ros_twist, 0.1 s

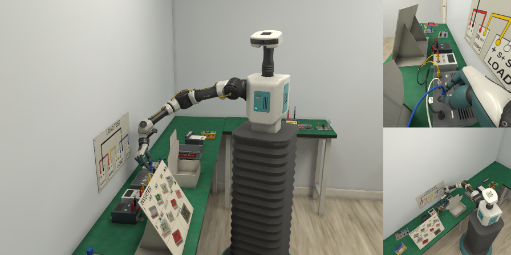R 323 -562 118, 5 55 -84, 100 -9 0, 0, tips 14 36 125, 16 57 126, 7 45 63, -10 43 56, -22 42 51. Base. Camera 1829 533 920, -84 -46 -30, -48 88 -1

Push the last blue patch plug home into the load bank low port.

twist: {linear: {x: -0.001, y: 0.031, z: -0.046}, angular: {x: 0.05, y: 0.02, z: 0.00}}
gripper: {position: 0.000}
thumb: {thumb_x: 0.000, thumb_y: 0.000, thumb_z: 0.000}
index: {index_x: 0.000, index_y: 0.000, index_z: 0.000}
middle: {middle_x: 0.000, middle_y: 0.000, middle_z: 0.000}
ring: {ring_x: 0.000, ring_y: 0.000, ring_z: 0.000}
little: {little_x: 0.000, little_y: 0.000, little_z: 0.000}
cmd_vel: {linear: {x: 0.000, y: 0.000}, angular: {z: 0.00}}
